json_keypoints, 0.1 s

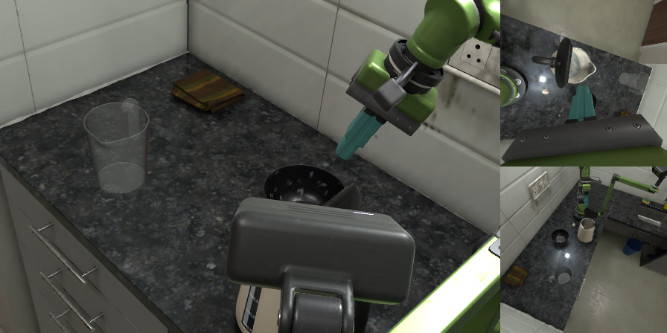R 224 96 348, 32 25 -92, 84 38 39, 0. Camera -109 654 830, 51 -57 -64, -70 -71 7
{"arm": {"points": [186.5, 66.8, 458.1, 216.1, 92.4, 344.2, 232.8, 100.1, 352.0]}}

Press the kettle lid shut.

{"arm": {"points": [144.2, 76.5, 456.6, 169.9, 97.3, 340.8, 185.6, 107.5, 347.8]}}
